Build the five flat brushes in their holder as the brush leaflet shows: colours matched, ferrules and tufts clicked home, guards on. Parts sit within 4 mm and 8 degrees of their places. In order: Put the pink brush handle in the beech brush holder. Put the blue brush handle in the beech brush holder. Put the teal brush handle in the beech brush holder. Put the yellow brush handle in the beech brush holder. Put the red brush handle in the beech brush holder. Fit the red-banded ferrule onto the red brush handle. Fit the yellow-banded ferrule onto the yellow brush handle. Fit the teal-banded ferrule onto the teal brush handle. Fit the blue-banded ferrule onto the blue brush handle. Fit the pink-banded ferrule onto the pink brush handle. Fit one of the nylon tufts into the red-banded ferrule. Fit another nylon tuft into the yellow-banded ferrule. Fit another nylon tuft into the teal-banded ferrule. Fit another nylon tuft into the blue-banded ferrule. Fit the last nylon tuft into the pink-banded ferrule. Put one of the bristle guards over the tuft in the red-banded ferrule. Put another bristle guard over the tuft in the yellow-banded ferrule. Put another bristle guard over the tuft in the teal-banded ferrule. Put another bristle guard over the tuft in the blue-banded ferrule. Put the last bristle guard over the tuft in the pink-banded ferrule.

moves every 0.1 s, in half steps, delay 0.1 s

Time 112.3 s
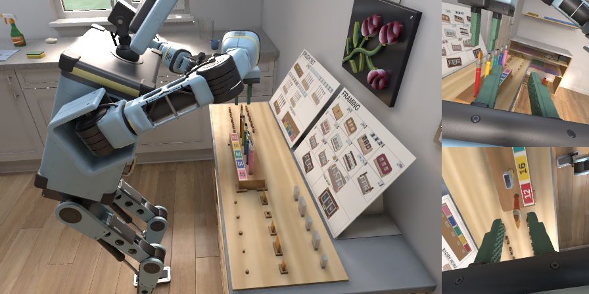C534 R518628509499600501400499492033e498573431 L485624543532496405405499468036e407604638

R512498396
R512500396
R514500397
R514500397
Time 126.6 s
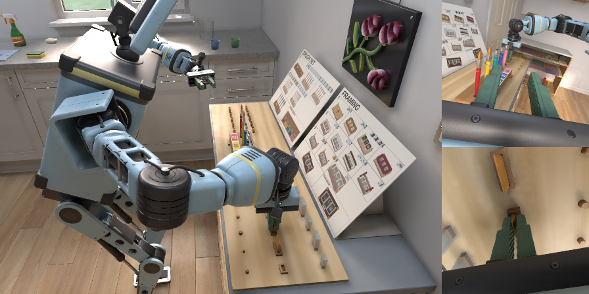C534 R532673405499600500400499492005e471601362 L485624543532496405405499468036e407604638

hold
R500496500
R500476500
R499450502
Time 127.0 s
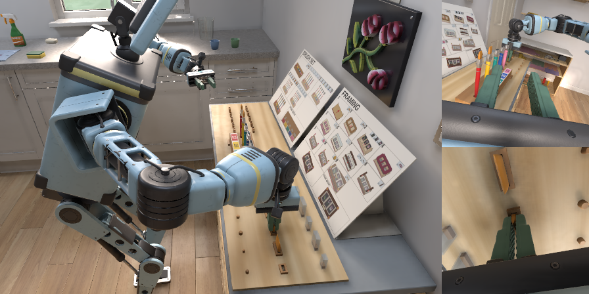C534 R532672405499600500400499492005e470600362 L485624543532496405405499468036e407604638

R500424504
R498406511
R496398524e504464505
R493402536e511458516
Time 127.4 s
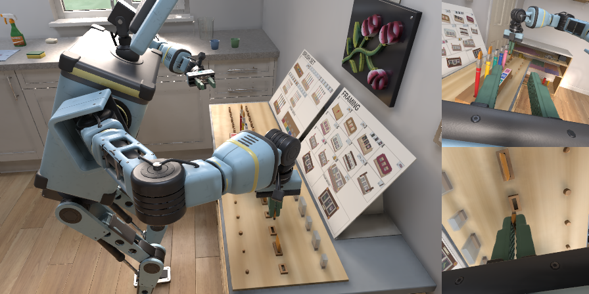C534 R531655407499600500400499492005e470594362 L485624543532496405405499468036e407604638

R492412552
R488426566
R487436582
R484454592
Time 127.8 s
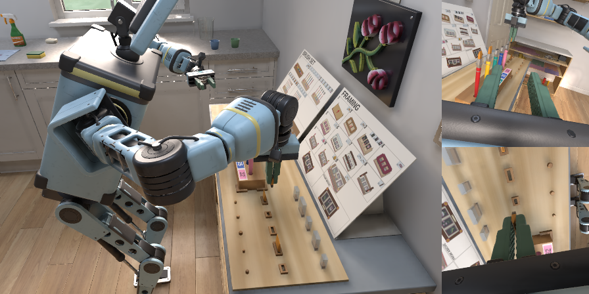C534 R530636420499600500400499492005e475586369 L485624543532496405405499468036e407604638

R484470599e538470548
R484482602e539470554
R483492603e540476559
R482498605e541482565
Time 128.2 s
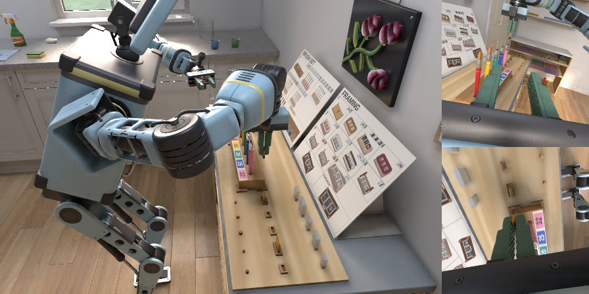C534 R526629442499600500400499492005e484580381 L485623543532496405405499468036e407604638

R482502605e539484568
R485500605
R483502603
R483502601
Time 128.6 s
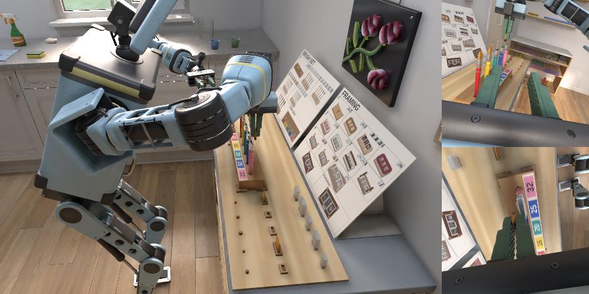C534 R523630465499600500400499492005e493577397 L485624543532496405405499468036e407604638

R485502590
R487502575e515488565
R491500554
R494500534
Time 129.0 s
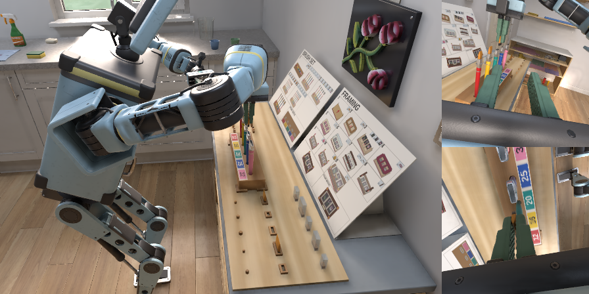C534 R520630484499600500400499492005e497575412 L485624543532496405405499468036e407604638

R496500517
hold
hold
hold
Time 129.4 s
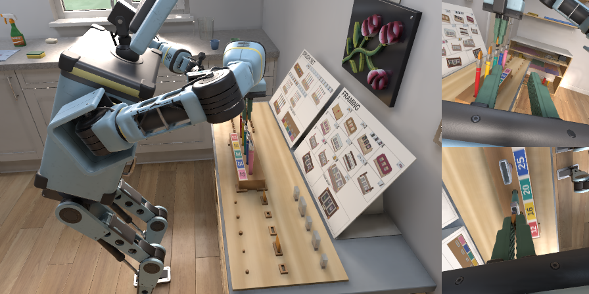C534 R519630487499600501400499492005e497575413 L485624543532496405405499468036e407604638

R500508500
R500514500
R501514498
R501512498
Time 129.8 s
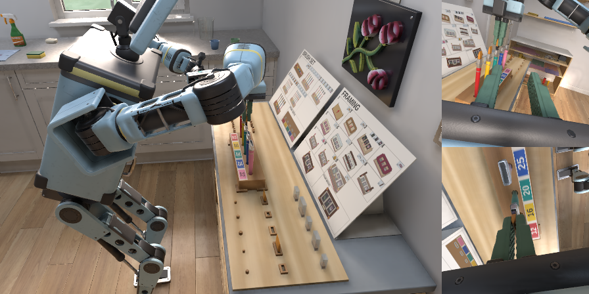C534 R519632487499600501400499492005e497576413 L485624543532496405405499468036e407604638

R500516500
R499520502
R500522500
R500524500
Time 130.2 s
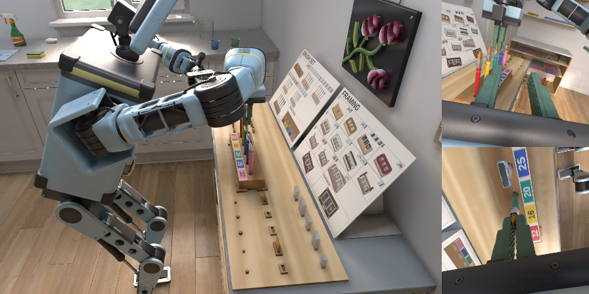C534 R519635487499600501400499492005e498577413 L485623543532496405405499468036e407604638

hold
hold
R501512498
R501500498
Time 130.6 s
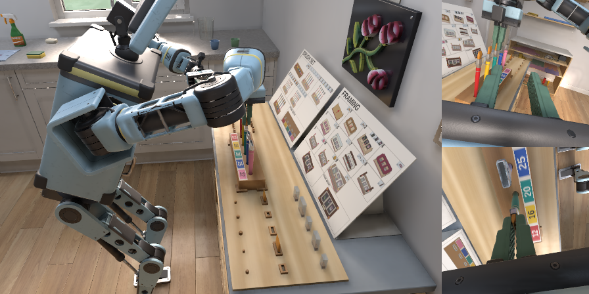C534 R519635487499600501400499492005e498577413 L485624543532496405405499468036e407604638

R501492498
R500486500
hold
hold
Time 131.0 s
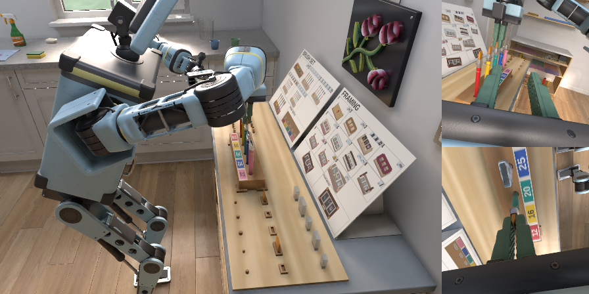C534 R519633487499600501400499492005e498577413 L485624543532496405405499468036e407604638

R500500500
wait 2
R500506500
R500512500500500500528
R500510500
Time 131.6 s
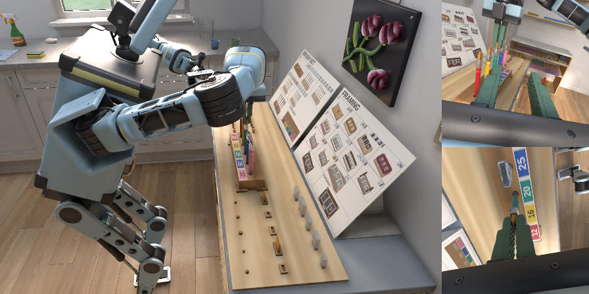C534 R519634487499600501400499492013e498577413 L485624543532496405405499468036e407604638

R500504500
hold
R500496500
R501476498
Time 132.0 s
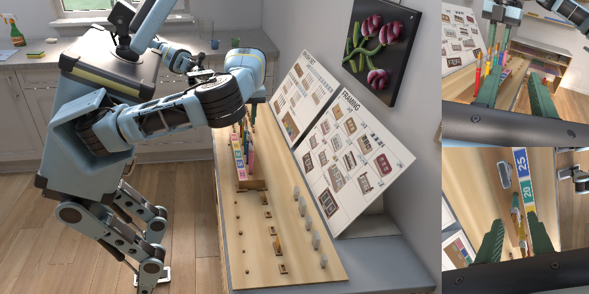C534 R519635487499600501400499492033e498577413 L485624543532496405405499468036e407604638

R502456489
R510460454
R520476418e479492434
R523490398e474502419
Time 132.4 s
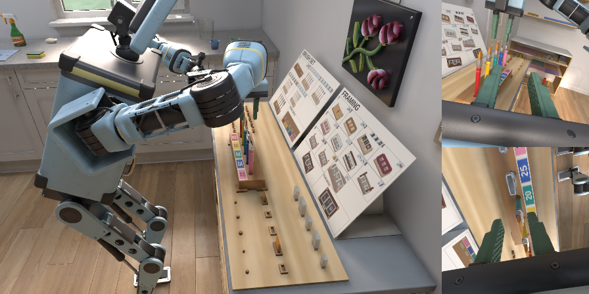C534 R521627478499600501400499492033e495575405 L485624543532496405405499468036e407604638

R522496395e471510417
R522500395e469514423
R522502395e467518426
R523510398e467520433
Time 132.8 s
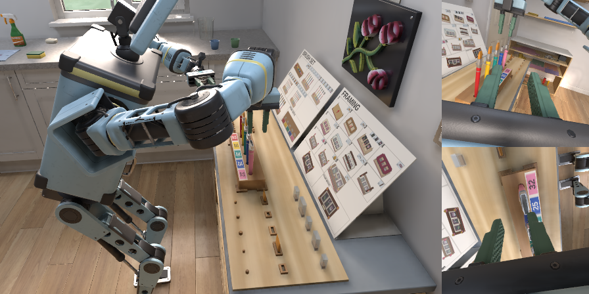C534 R526627454499600501400499492033e488578388 L485624543532496405405499468036e407604638

R520526406
R517560430
R511590457
R505604477
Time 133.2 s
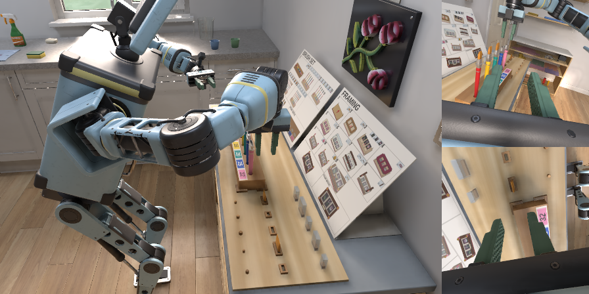C534 R530639438499600501400499492033e483586377 L485624543532496405405499468036e407604638

R503604488e502538489
R502594494e506532499
R499578497e504530498
R498556499e504524500
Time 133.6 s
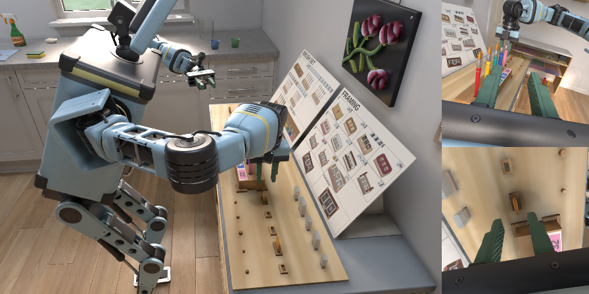C534 R530660436499600500400499492033e484594376 L485624543532496405405499468036e407604638

R500534500e503512502
R500518500
hold
hold
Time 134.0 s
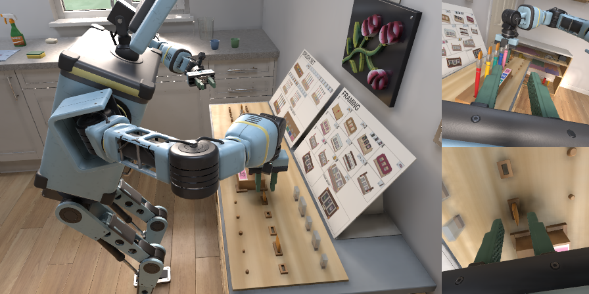C534 R530665436499600500400499492033e484595376 L485624543532496405405499468036e407604638

hold
R500516500
R498532499
R498536499
R499530502
